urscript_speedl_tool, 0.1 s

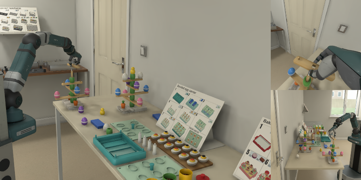R -437 431 2172, -30 88 36, 77 0 64, 15, tips 15 26 124, 15 67 125, 6 44 68. Base. Camera 745, 1 27 96, 100 -3 0

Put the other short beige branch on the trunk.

speedl(in_tool([0.002, -0.025, 0.030, 0.00, 0.00, 0.00]), a=5)
rq_move(254)
set_thumb([0.000, 0.000, 0.000])
set_index([0.000, 0.000, 0.000])
set_middle([0.000, 0.000, 0.000])
set_base([0.000, 0.000, 0.00])
